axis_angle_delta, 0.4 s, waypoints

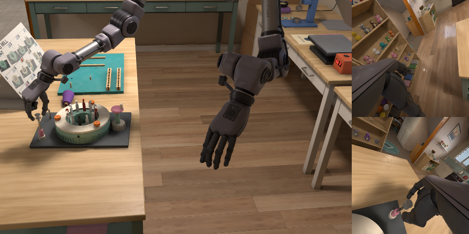R 644 -364 127, 5 -1 -100, 99 -9 5, 20, tips 15 22 124, 23 71 125, 5 43 73, -11 40 64, -27 38 58. L 592 424 327, 0 0 -100, -100 0 0, 96, tips 15 12 123, 26 -105 124, 5 -106 125, -16 -106 122, -40 -102 103. Base. Camera 1295 816 947, -66 -51 -55, -62 78 3

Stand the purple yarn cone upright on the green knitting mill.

right position: -1.7 -1.0 3.0; rotation: 0.14 0.15 -0.98 5.0; gripper: 2.0; thumb: 0.0 0.0 0.0; index: 0.0 0.1 0.0; middle: 0.0 0.1 0.1; ring: 0.0 0.0 0.1; little: 0.0 0.0 0.1
left position: 0.0 0.0 -0.1; thumb: 0.0 0.0 0.0; index: 0.0 0.0 0.0
base: 0.0 0.0 0.0
